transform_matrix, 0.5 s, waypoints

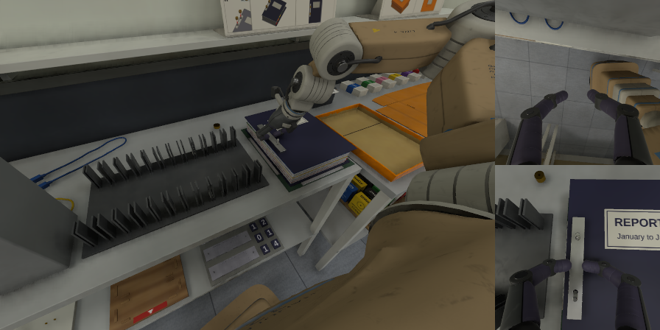R 440 -392 64, 48 -5 -87, -18 -98 -4, 14, tips 0 -16 130, 0 14 131. L 318 410 172, 0 0 -100, 0 -100 0, 30, tips 0 24 146, 0 -23 147. Base. Head -37 46. Camera 101 -48 429, 56 -41 -72, -60 -80 0
right matrix: 0.857 -0.184 0.482 0.440 -0.182 -0.982 -0.052 -0.392 0.483 -0.044 -0.875 0.064; gripper: 0.014; thumb: 0.000 -0.016 0.130; index: 0.000 0.014 0.131
left matrix: 1.000 0.000 -0.002 0.318 0.000 -1.000 0.001 0.410 -0.002 -0.001 -1.000 0.172; gripper: 0.030; thumb: 0.000 0.024 0.146; index: 0.000 -0.023 0.147
base: 0.000 0.000 0.000
head: -0.638 0.801

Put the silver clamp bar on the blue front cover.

right matrix: 0.862 -0.185 0.472 0.440 -0.182 -0.982 -0.053 -0.392 0.474 -0.041 -0.880 0.064; gripper: 0.021; thumb: 0.000 -0.019 0.130; index: 0.000 0.018 0.131
left matrix: 1.000 0.000 -0.001 0.319 0.000 -1.000 0.001 0.410 -0.001 -0.001 -1.000 0.172
base: 0.000 0.000 -0.001
head: -0.636 0.800
